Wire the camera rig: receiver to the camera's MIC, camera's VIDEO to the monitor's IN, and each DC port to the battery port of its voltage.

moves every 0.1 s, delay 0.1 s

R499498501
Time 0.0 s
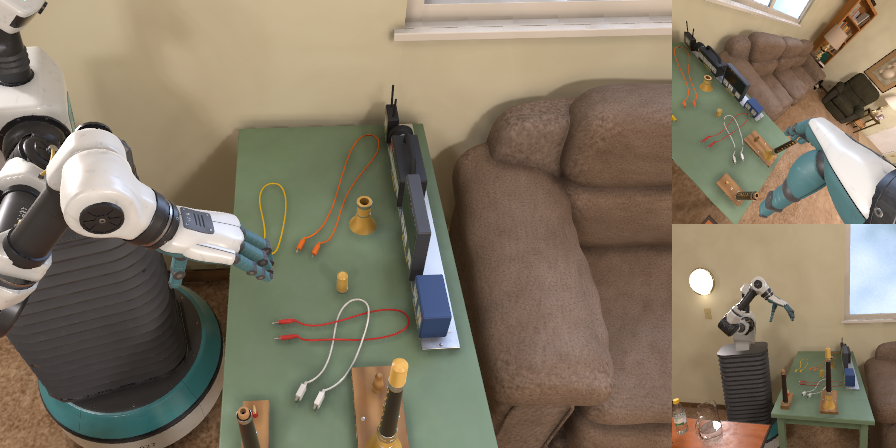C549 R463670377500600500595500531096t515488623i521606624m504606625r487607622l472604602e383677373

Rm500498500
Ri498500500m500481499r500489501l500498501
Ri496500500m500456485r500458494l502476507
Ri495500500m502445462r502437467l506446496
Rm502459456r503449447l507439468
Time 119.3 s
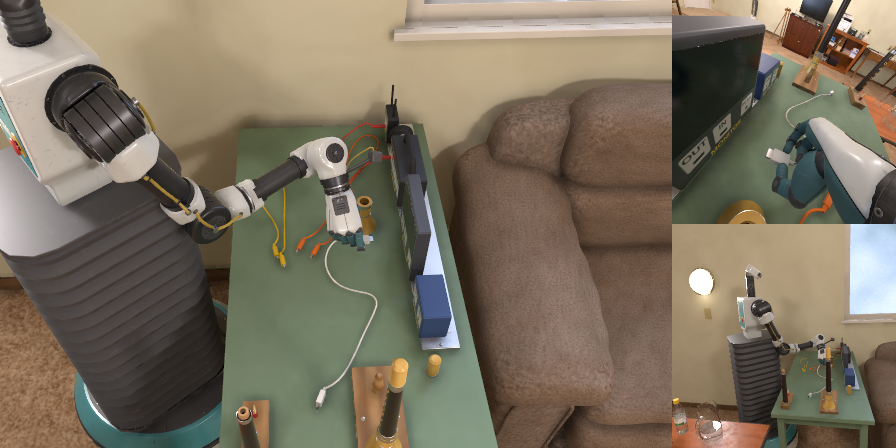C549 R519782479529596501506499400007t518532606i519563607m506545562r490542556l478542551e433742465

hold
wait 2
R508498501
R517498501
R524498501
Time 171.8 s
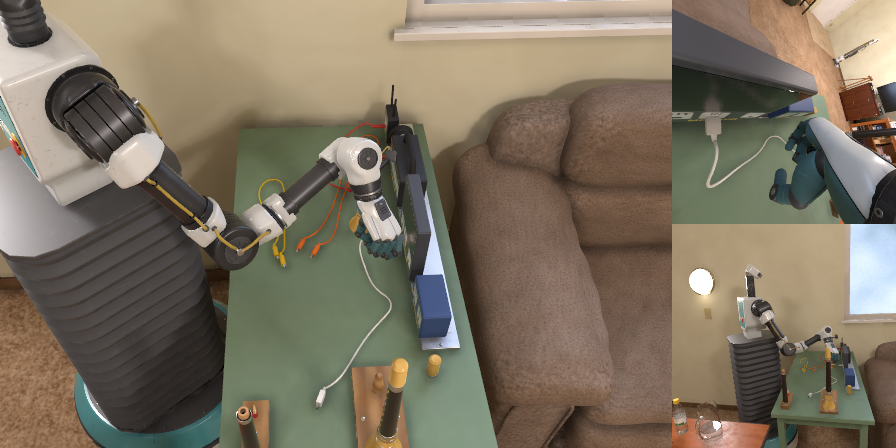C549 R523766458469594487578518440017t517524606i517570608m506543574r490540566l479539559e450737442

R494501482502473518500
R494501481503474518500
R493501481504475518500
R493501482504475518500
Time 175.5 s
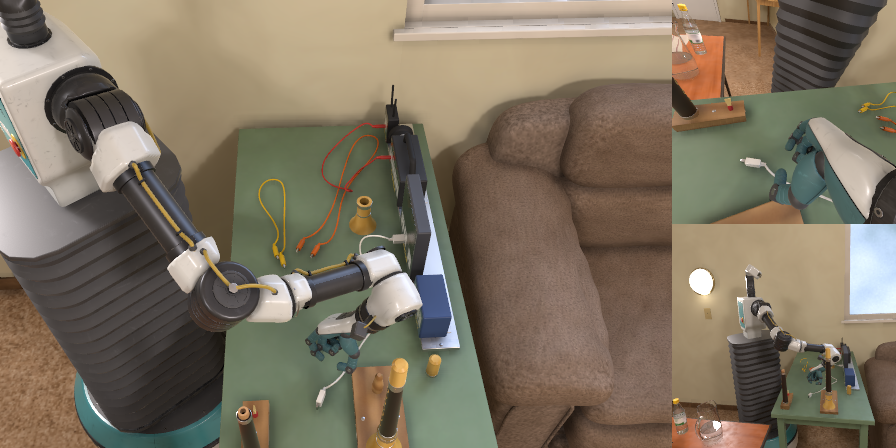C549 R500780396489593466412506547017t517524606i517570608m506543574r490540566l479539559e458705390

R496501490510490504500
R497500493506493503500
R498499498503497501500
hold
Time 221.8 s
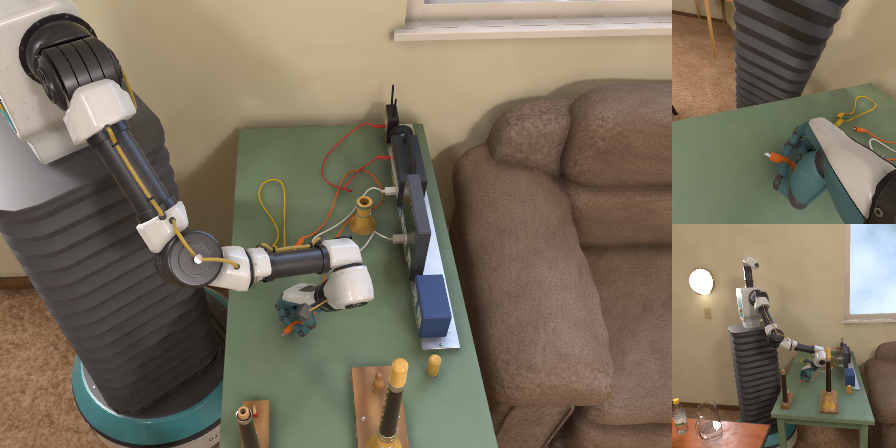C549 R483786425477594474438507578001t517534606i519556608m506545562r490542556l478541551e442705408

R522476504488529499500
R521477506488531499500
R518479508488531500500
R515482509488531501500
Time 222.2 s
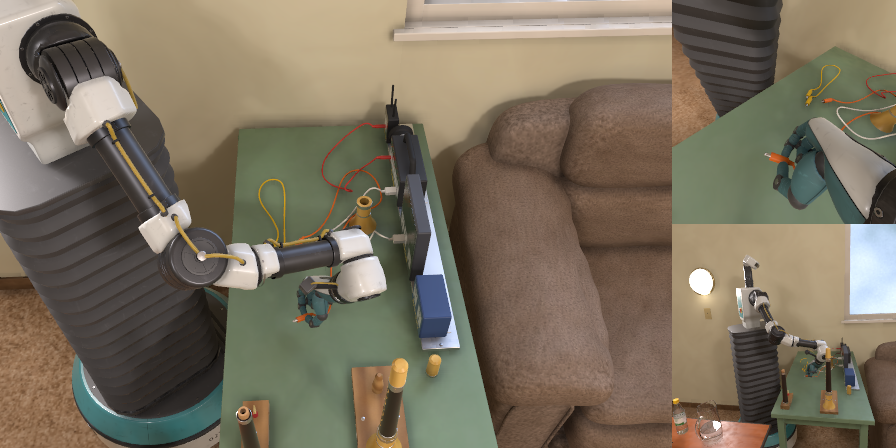C549 R490778427468590470470520593001t517534606i519556608m506545562r490542556l478541551e445698404

R512485508488532501500
R510487506488532501500
R507490505489532502500
R505492503490532502500
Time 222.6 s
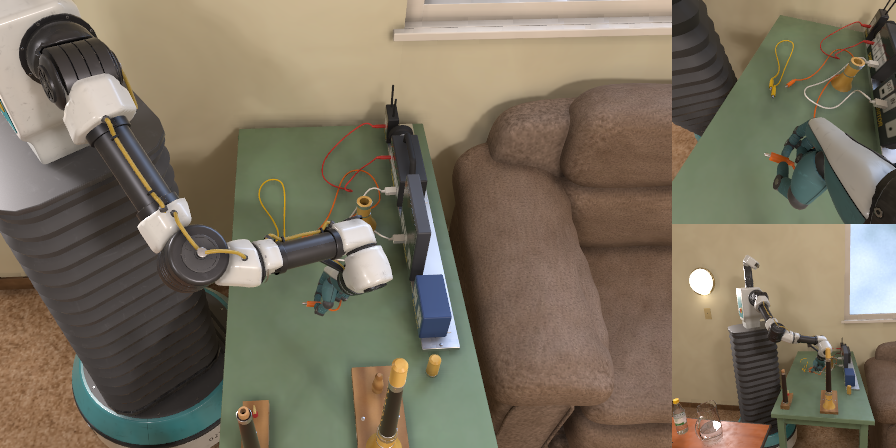C549 R495772430451583475517537591001t517534606i519556608m506545562r490542556l478541551e446693399

R504493500489532502500
R503494498489531502500
R502495497489531502500
R502496495490532502500
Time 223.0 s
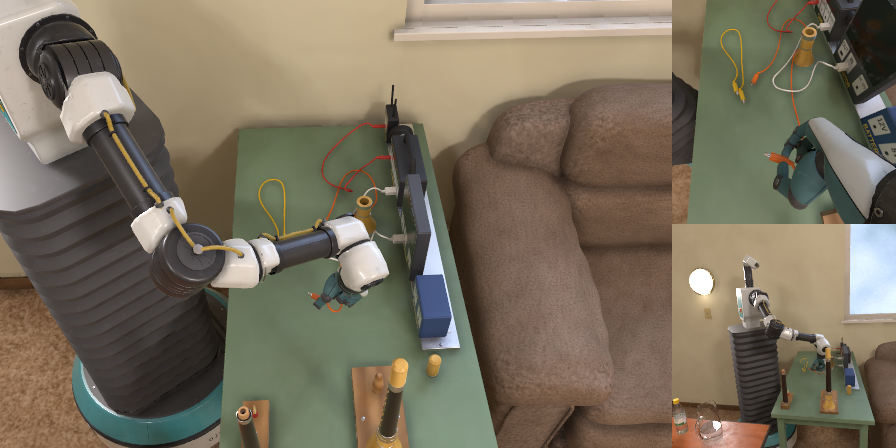C549 R496770429440579487551551569001t517534606i519556608m506545562r490542556l478541551e445686394

R502496494490532502500
R501496495490532502500
R502496497490532501500
R502495499490532501500
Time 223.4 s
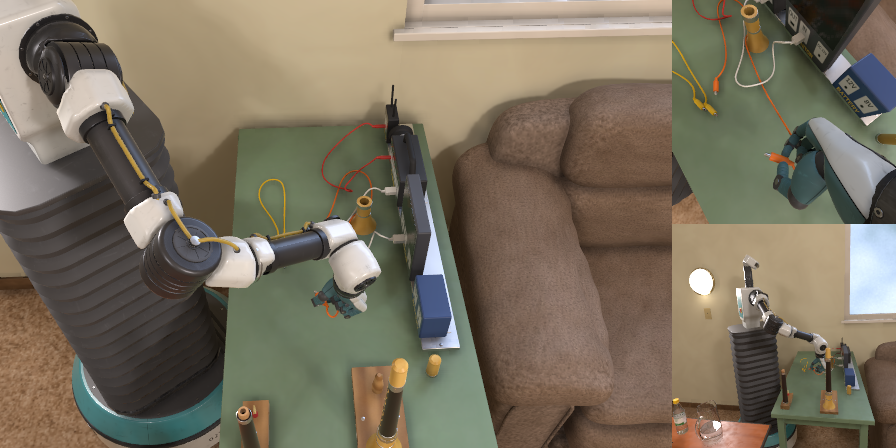C549 R497769428436577504573560533001t517534606i519556608m506545562r490542556l478541551e446676389

R504495501491533500500
R506495504492533499500
R509496506494533498500
R512497506495534496500
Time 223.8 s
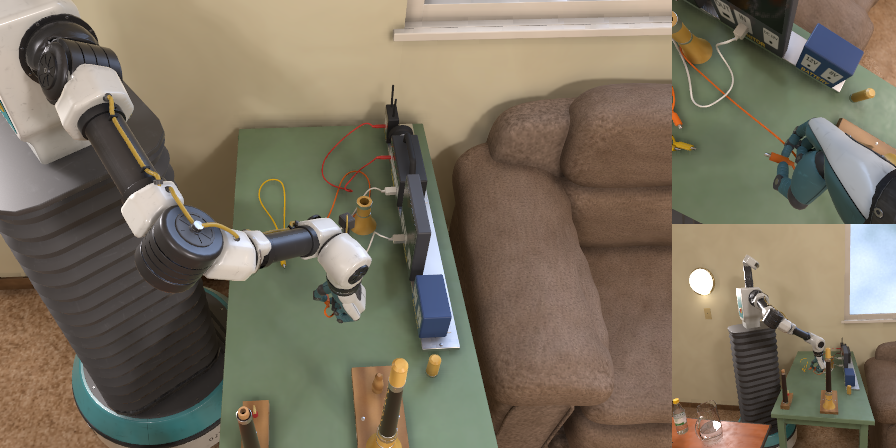C549 R499768429441578521579561496001t517534606i519556608m506545562r490542556l478541551e448669387

R517498504496533494500
R520500501496533493500
R522501498496532492500
R523503495496532491500
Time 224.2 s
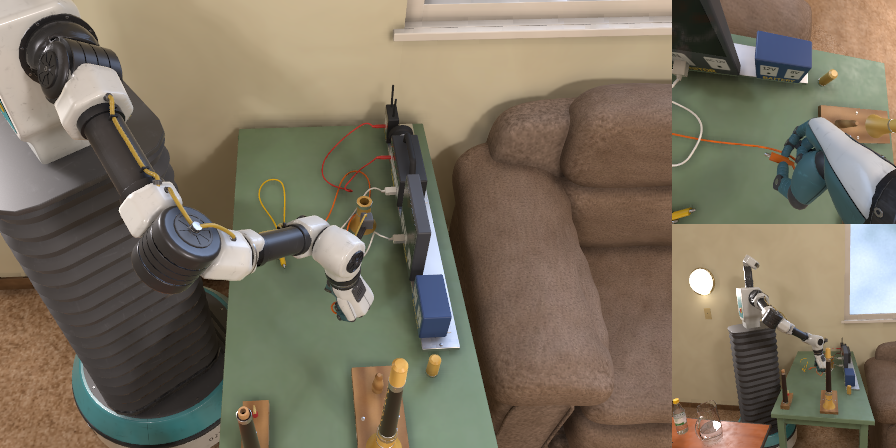C549 R509769430466585541571552452001t517534606i519556608m506545562r490542556l478541551e444675387

R523506492496532490500
R520508491495532490500
R517511491495532490500
R513513492495532491500
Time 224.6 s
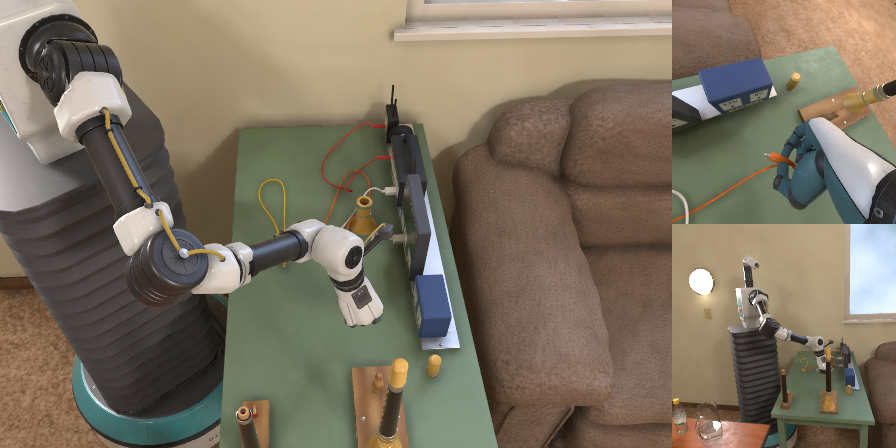C549 R519772426497590544548539422001t517534606i519556608m506545562r490542556l478541551e437691392

R508516494494530492500
R504516497494527493500
R499515501494523495500
R497512504495520496500
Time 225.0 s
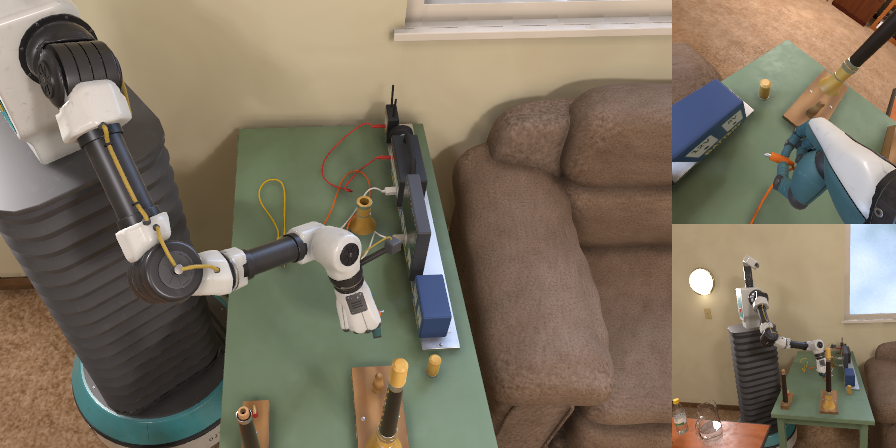C549 R522779424521592533518530406001t517534606i519556608m506545562r490542556l478541551e433707405

R496509505496515498500
R497506505497510498500
R498503504498505499500
hold
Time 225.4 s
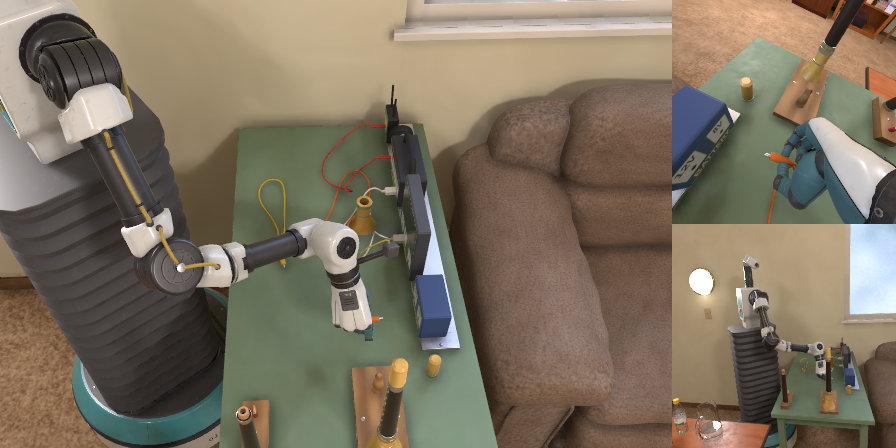C549 R521782425528593526504526403001t517534606i519556608m506545562r490542556l478541551e431714413

hold
hold
hold
R509498501499501500500
R518498501499503501500
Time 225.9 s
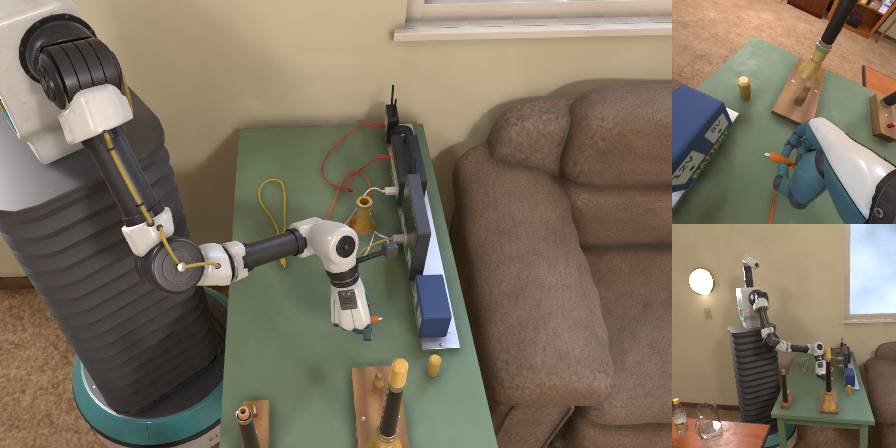C549 R522783425528593525503525403001t517534606i519556608m506545562r490542556l478541551e432714414

R525499502500504501500
R527499502500504501500
R525499502
R522498502499502500500
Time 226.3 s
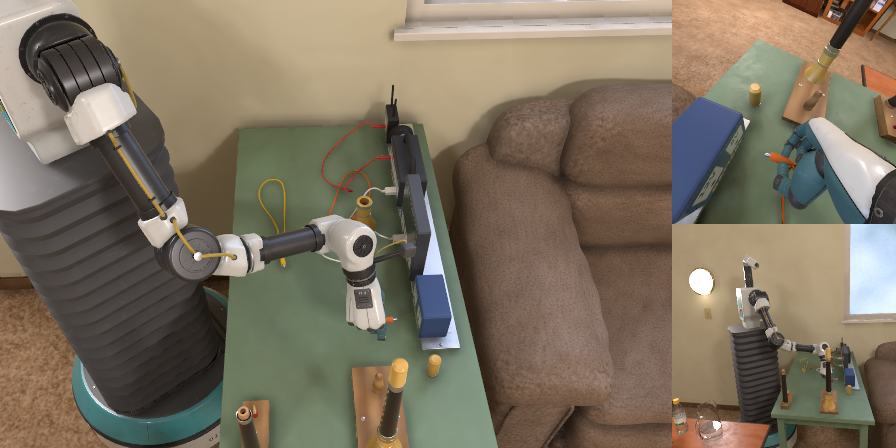C549 R532783426528593524498525403001t517534606i519556608m506545562r490542556l478541551e441715424

R518498502
R515497502
R511498501
R508498501
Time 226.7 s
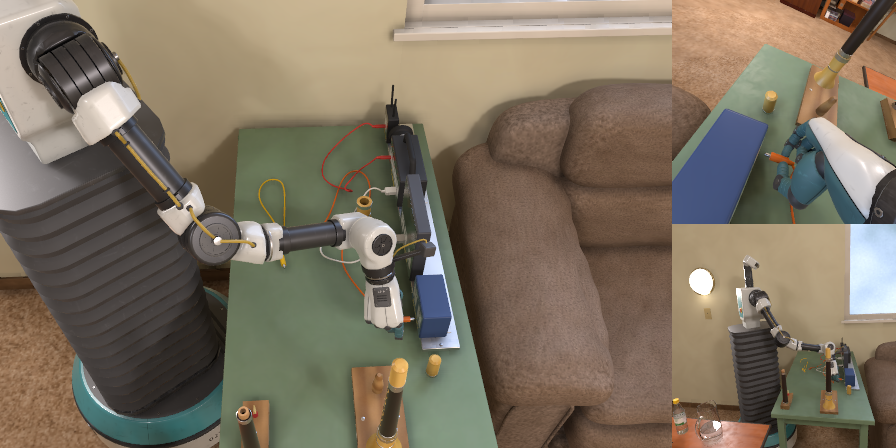C549 R540783426528593523497524403001t517534606i519556608m506545562r490542556l478541551e447713431

R504498501
hold
hold
hold
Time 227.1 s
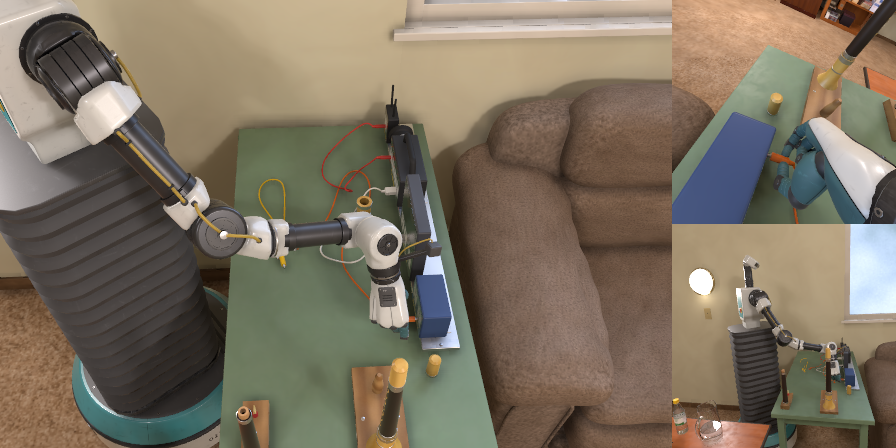C549 R540783426528593522497524403001t517534606i519556608m506545562r490542556l478541551e448713432

R501498501t502507497i501493496m500500501r500501500
R503498501500499500500t502512494i502488493r500501501l500500501
R504497501t503516492i503485491
R504497501500498499500i503485490
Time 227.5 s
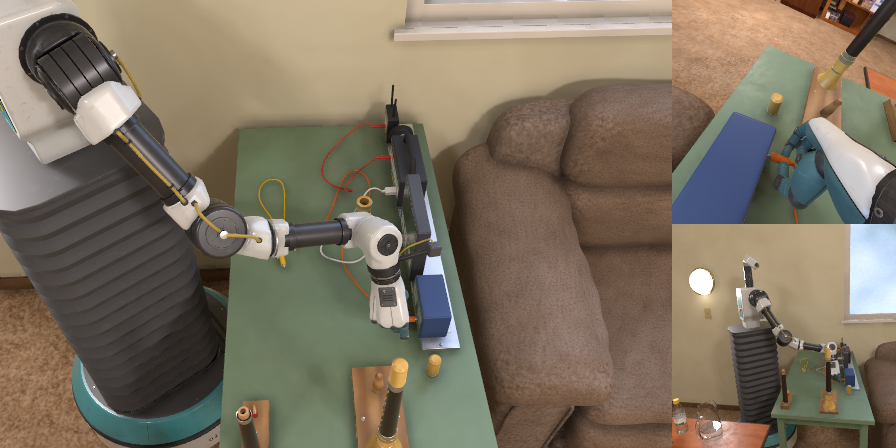C549 R541783426527594523498524403000t516535606i519556608m506545563r490543557l478541552e449713433

R504497501r500500499l501500499
R504497501
R504497501m500500499
hold
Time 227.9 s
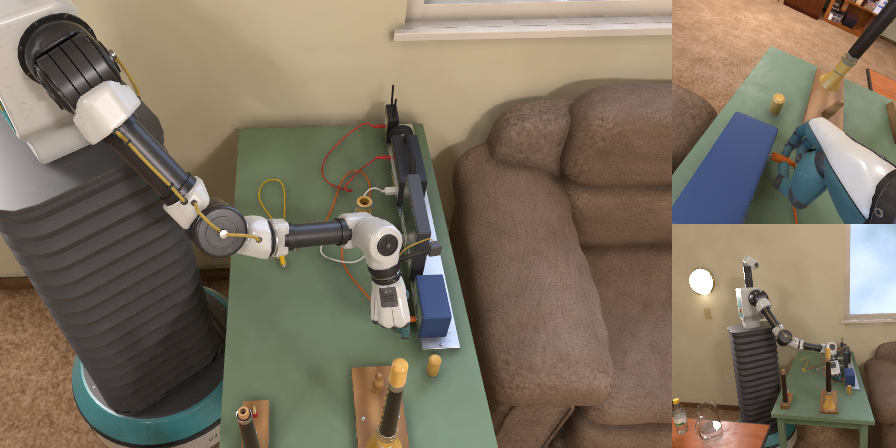C549 R541783426528593523499524403000t516535606i519556608m506545563r490543556l478541551e449713433

hold
hold
R504497502t505522485i505478483m500500501
R505497502t506528479i507474477
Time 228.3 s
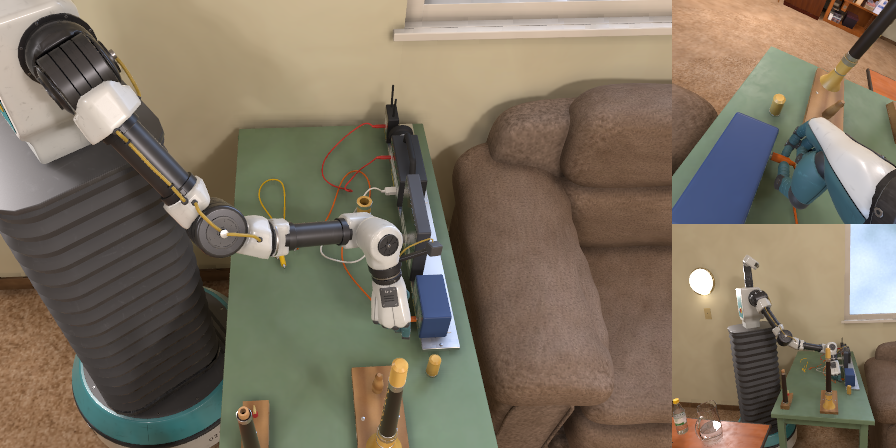C549 R541783426528593523499524403000t516535606i519556608m506545563r490543556l478541551e449713433

R507497503t506529478i507473476
R508496503
R509496503t506528479m500500499
R510496503
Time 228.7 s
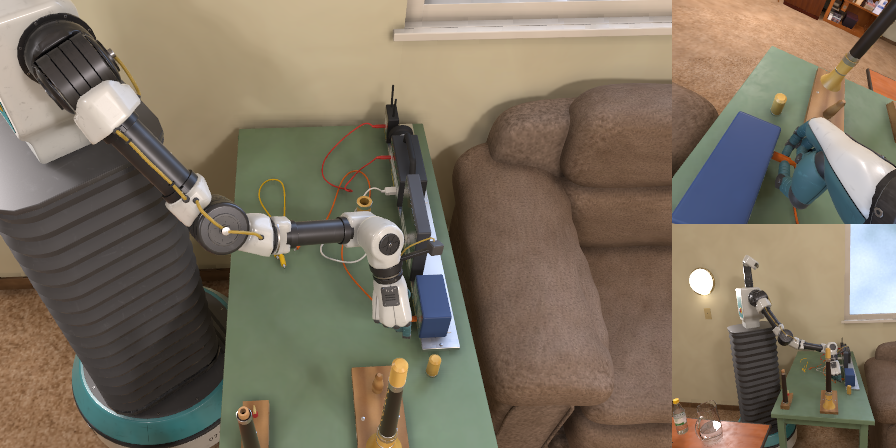C549 R542783427527593523499524403000t515537605i518556608m506545563r490543556l478541551e450713435

R510496503
R510495504
R508496503
hold
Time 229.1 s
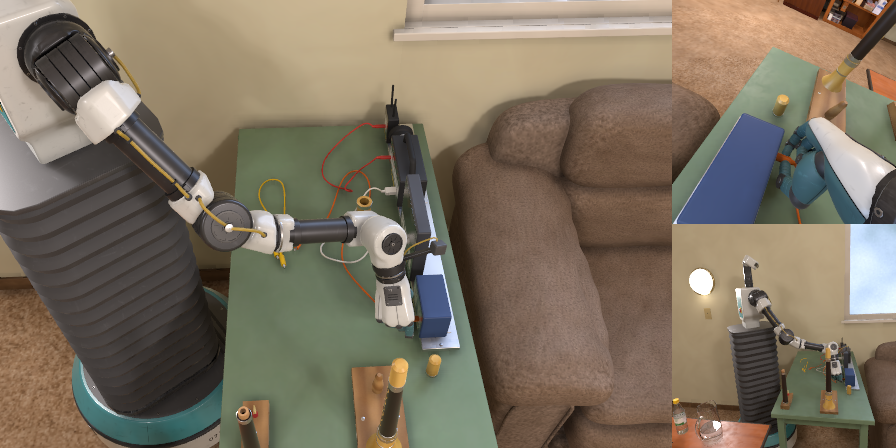C549 R543783427527593523498524403000t515537605i518557608m506545562r490543556l478541551e451712436

hold
R503496503500500499500
R499496503t505522485i505477483
Rt502508496i502491496
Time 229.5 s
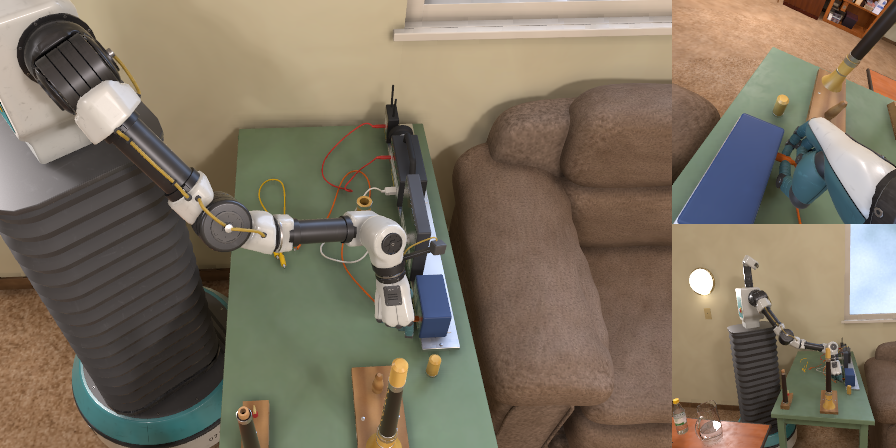C549 R543783427528593523499524403000t515537606i518557608m506545562r490543556l478541551e451712435

R499497503501500500500t500499500i500501500
Rt499497500i499503500
Rt499494500i499504499
R500498502t501489501i499509498m500499505r500500503l500500503
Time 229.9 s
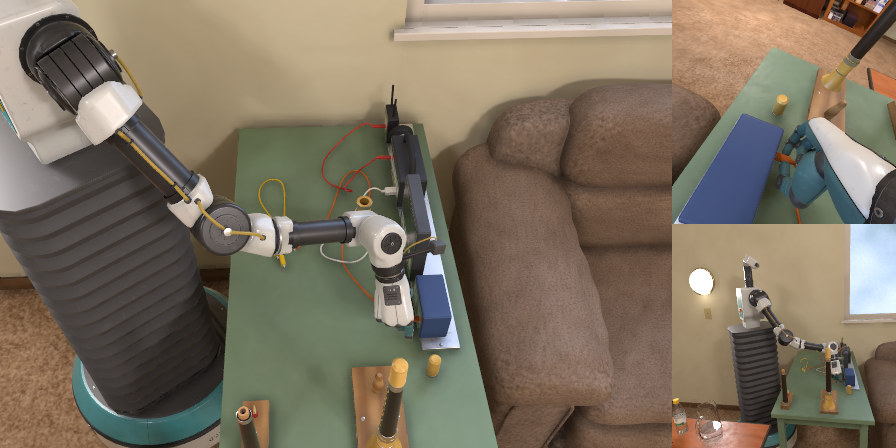C549 R543782427528593523499525403004t515534606i518561609m506545562r490543556l478541551e450713434

Rt502493501i499509499m500499506r500499504l500499503
Ri499506499m500501507r500498507l501498506
Rt501500500i500501500m500500506r500499504l500499504
Ri500498500m500500505r500501503l500500503
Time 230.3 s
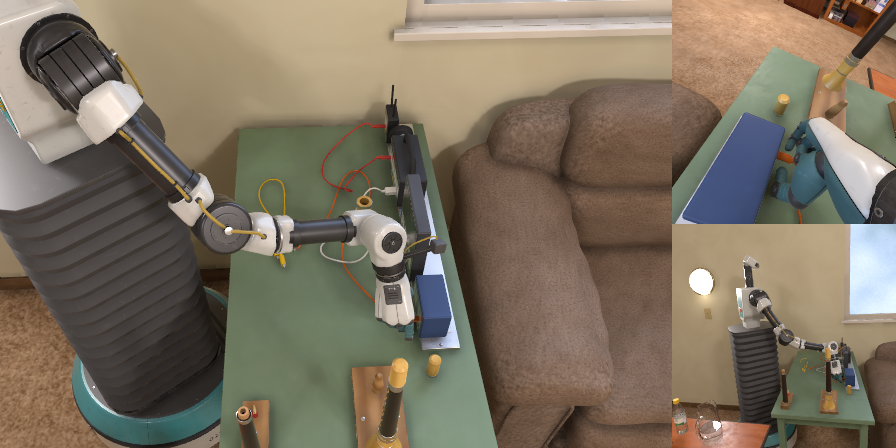C549 R543782428528593523499525403014t517527607i517568607m506544571r490541563l478540557e450712434

Rm500499504r500500502l500500502
Rr500500502
hold
Rr500499501l501500501
Rr500499501
hold
Rr500500501
R498498500
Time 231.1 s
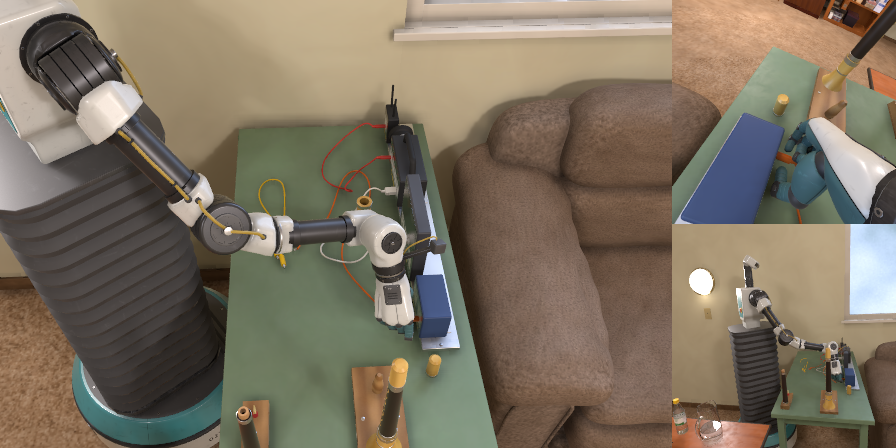C549 R543782428528593523499525403013t517528606i517567608m506543574r490540566l479539559e450712434

hold
hold
hold
R493488497500500496500
R485479494500499492500
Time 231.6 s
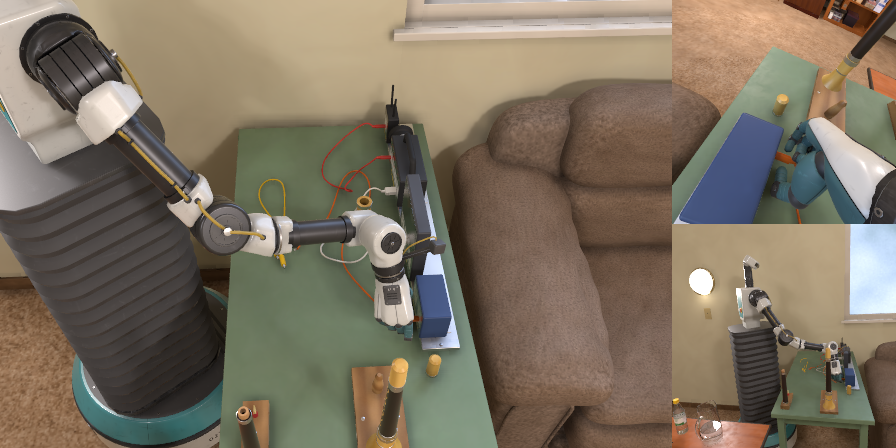C549 R542781427530593523499525403013t517528606i517567608m506543574r490541566l479540559e449713432

R472477493500496491500
R463480494500492493500
R466487496500484501500
R476494498499477510500t500501500i500498500
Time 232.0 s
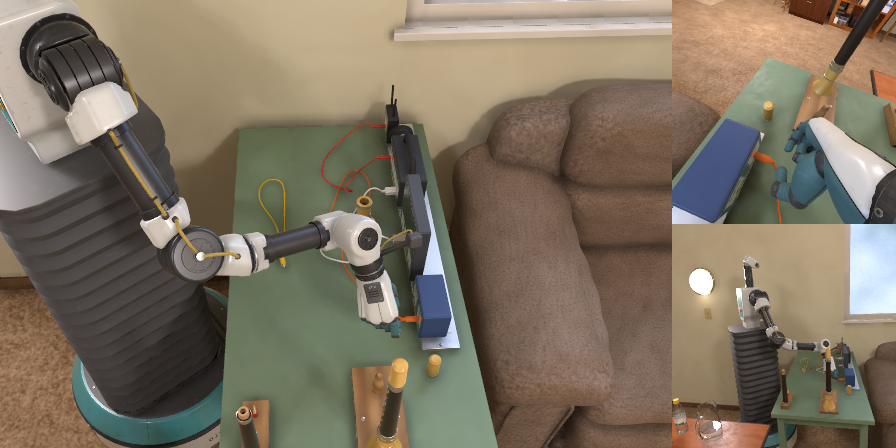C549 R530774424534590527512524404013t517528606i517567608m506543574r490541566l479540559e435710410

R485499500497473516500t501504499i501497499r500500499
R487501501497472518500t500501500i500498500r500499500
R486501501497472518500t501505498i501496498m500500499r500500499
R485501500498471517500t500499501i500500501m499500500r500500501
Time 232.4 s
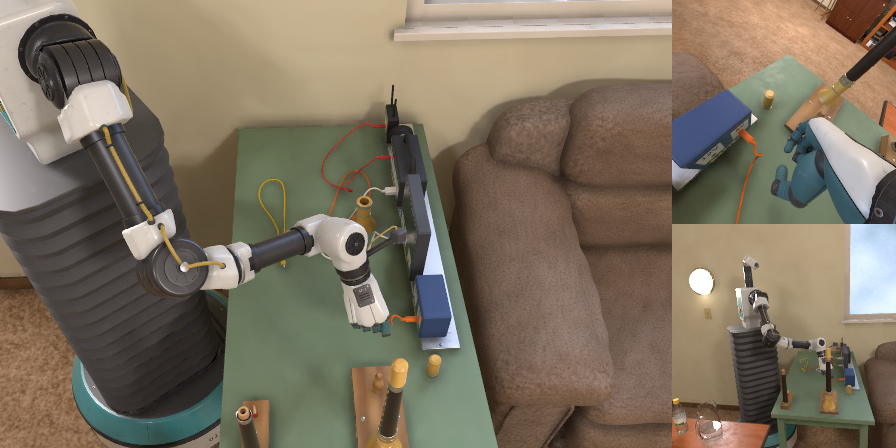C549 R523775424501595530542527413009t517530606i518564607m507543574r490540566l479540559e437703403

R484501500499471515500
R485500500500471514500t500497501m500500501
R484501501500471514500t500499500
R485501502501471513500
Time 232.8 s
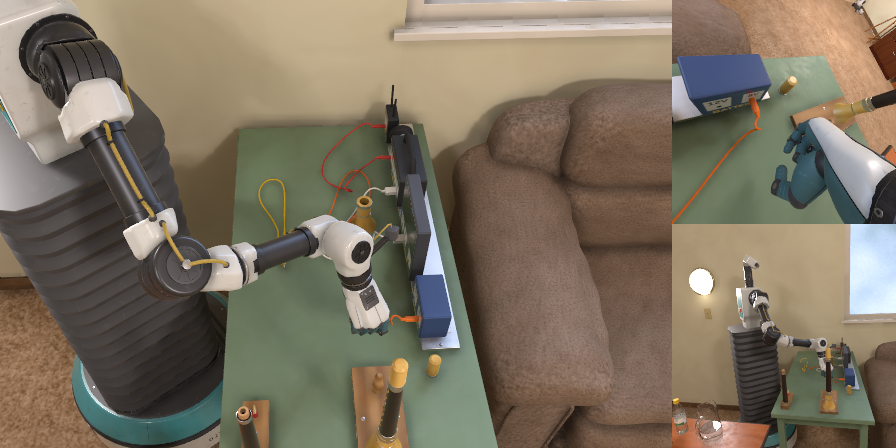C549 R516775424474593525564536432010t517529607i518565608m506543574r490540566l479540559e439699400

R484501502503470512500
R484501501504469512500
R483502501503470512500
R484501502503470512500
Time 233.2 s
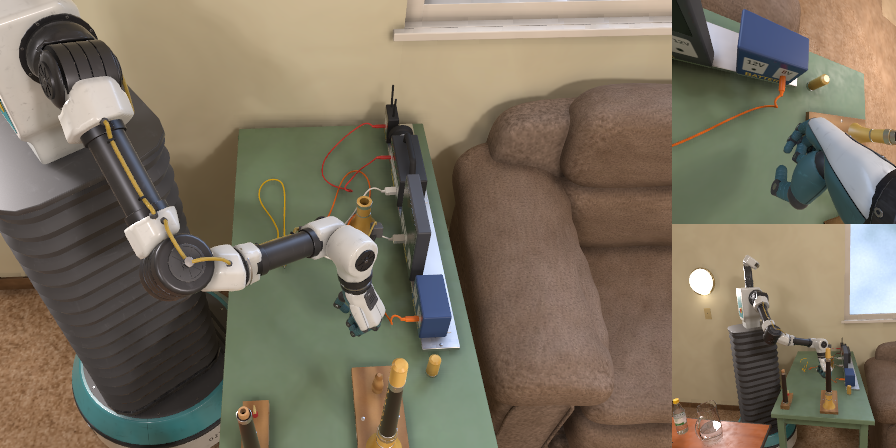C549 R509776424450586512579551465010t517529606i518565608m506543574r490540566l479540559e440697399

R483502503504470512500
R483502503505470511500
R482502502506470510500
R481501502507469509500
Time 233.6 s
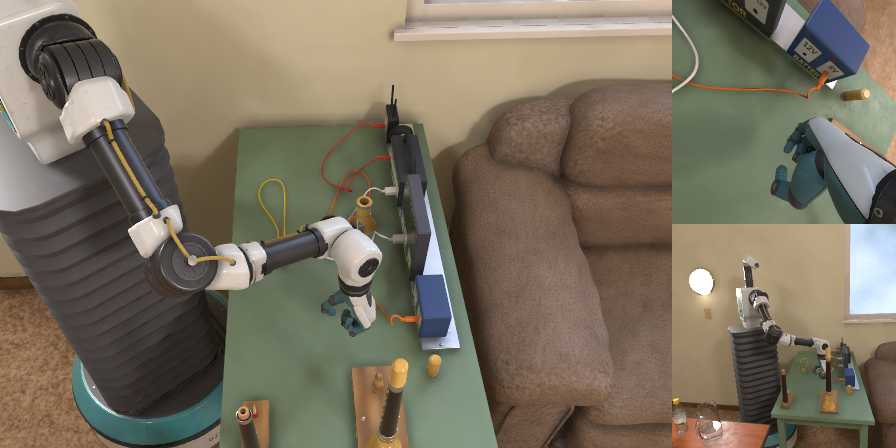C549 R502778424436577492577564502010t517529606i518565608m506543574r490540566l479540559e441699401

R481501502509469508500
R480501502510470507500
R480501501511470506500
R480500501513470505500
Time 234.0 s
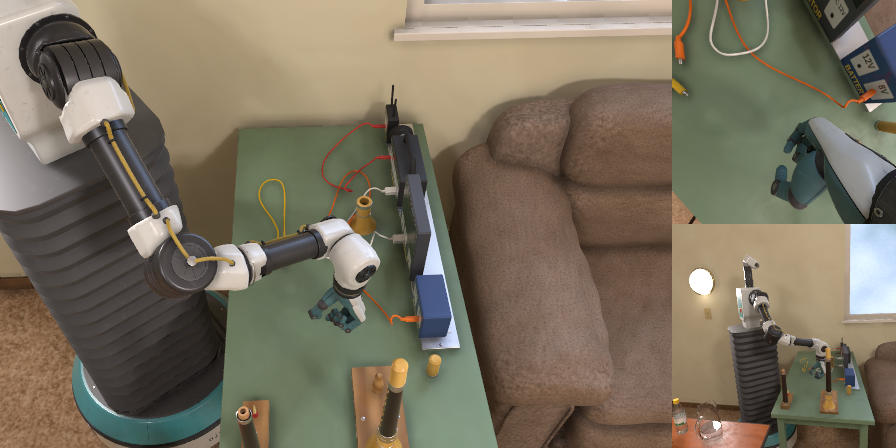C549 R493779423437572472557569545010t517529606i518565608m506543574r490540566l479540559e440698400

R480500501513471505500
R480500501513471505500
R480500502514471505500
R480500501514471505500
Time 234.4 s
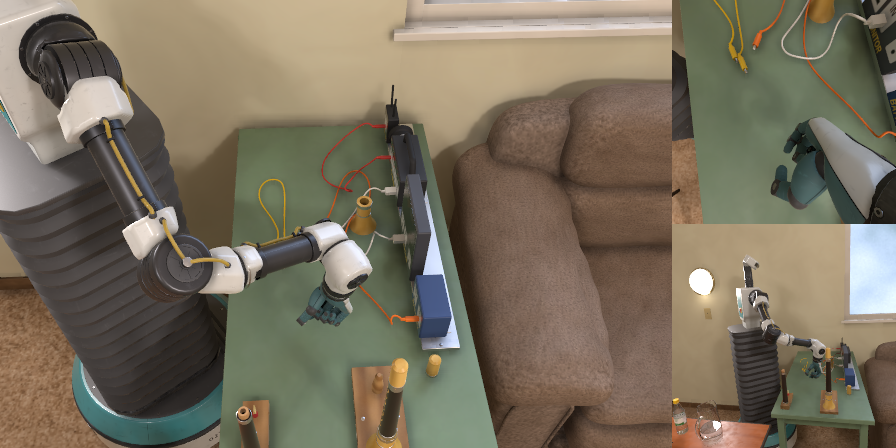C549 R486779423444574462532562572010t517529606i518565608m506543574r490540566l479540559e439696397

R480500500514471504500
R480500500515472503500
R479500500517472502500
R479500499518472502500
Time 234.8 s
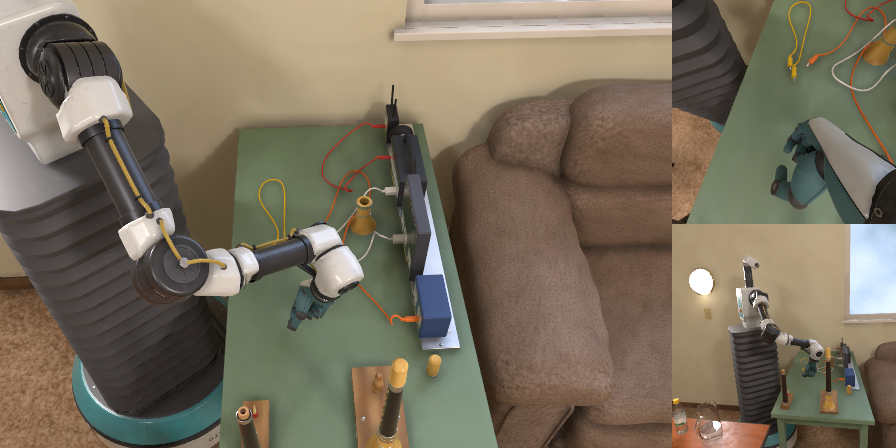C549 R478780423459581458491542590010t517529606i518565608m506543574r490540566l479540559e438694394

R480499499518473501500
R480499499519474501500
R481500498519476500500
R482500498518478500500
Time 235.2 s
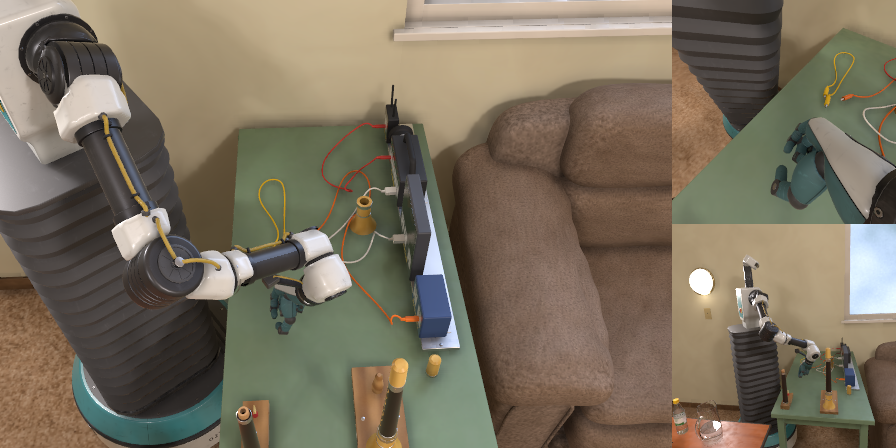C549 R470781422473591468458518589010t517529606i518565608m506543574r490540566l479540559e437689391

R485499499515482500500
R488499500513485500500
R491499500510488500500
R494499499507492500500
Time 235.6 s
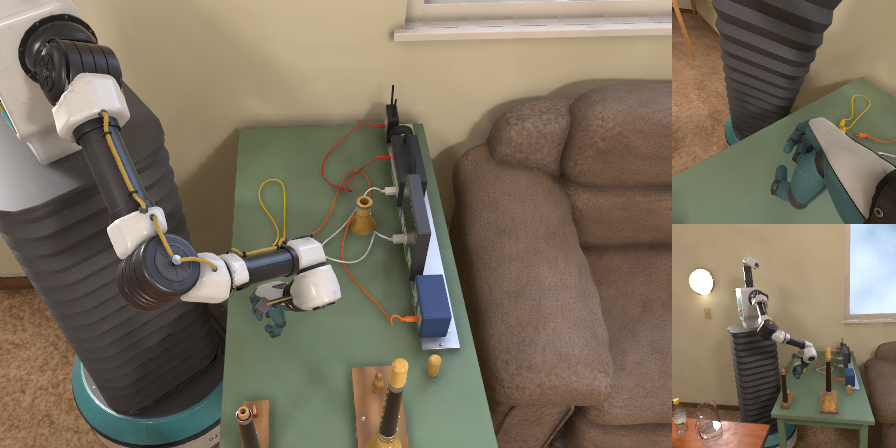C549 R465782422479596481438503579010t517529606i518565608m506543574r490540566l479540559e436687389

R496499500504495500500
hold
hold
hold
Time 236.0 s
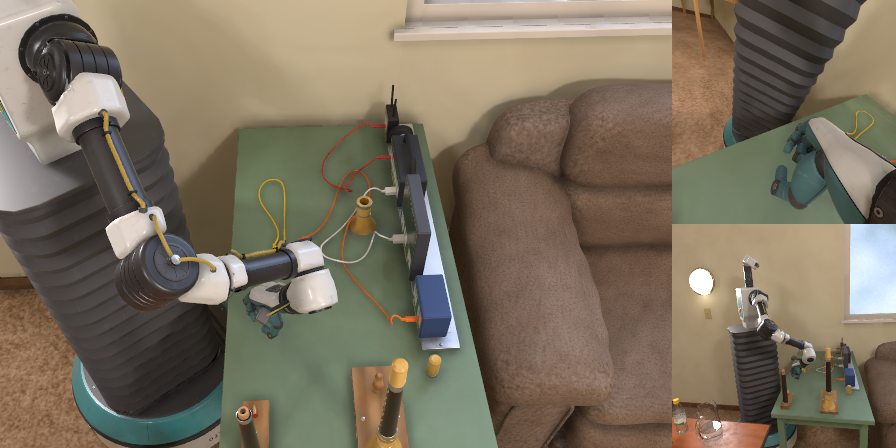C549 R464782422480597483435500576010t517529606i518565608m506543574r490540566l479540559e436687389

hold
hold
R501499501
hold
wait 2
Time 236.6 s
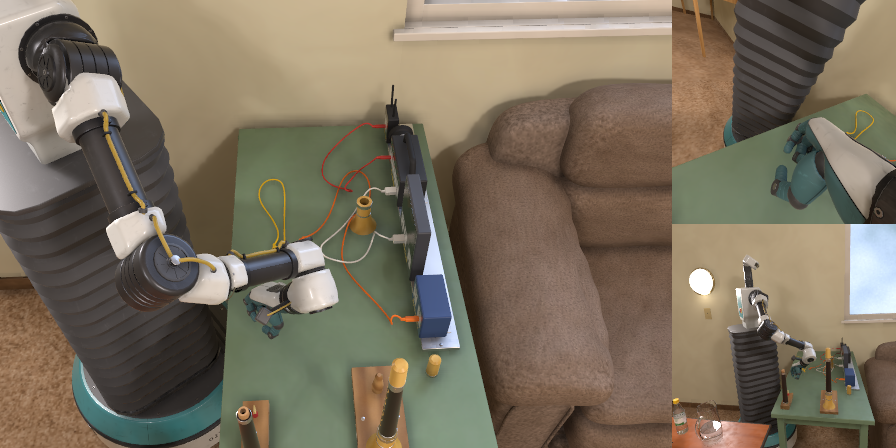C549 R465782422480597483435500576010t517529606i518565608m506543574r490540566l479540559e436687389

B501500502
B503502512
B506505527
B510508542
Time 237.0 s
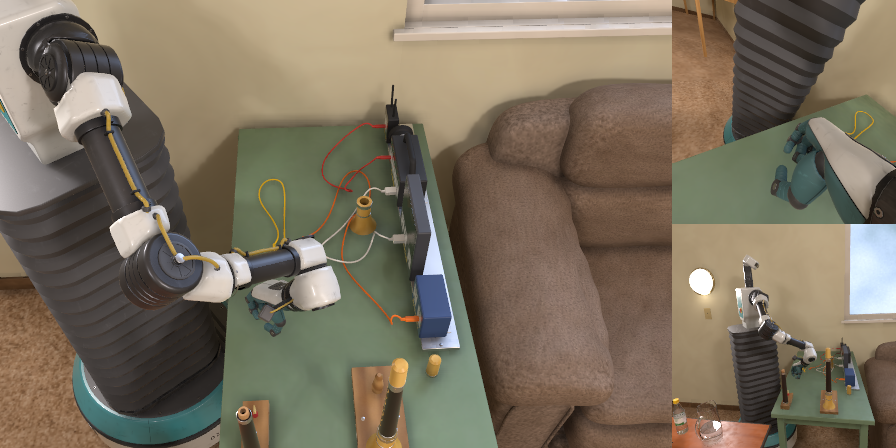C549 R468782429481597482431500573010t517529606i518565608m506543574r490540566l479540559e440687393

B513510554
B515511564
R500498502 B517513570
B517513572
